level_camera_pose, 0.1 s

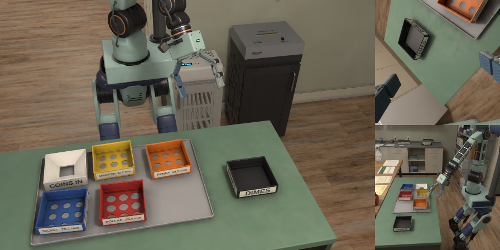R 50 678 969, 33 81 -49, -74 54 40, 138. Base. Camera 864, 0 64 77, 100 -1 0
R513670492533581451426554540138 B500500500

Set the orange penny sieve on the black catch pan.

R492672467526574438457566562138
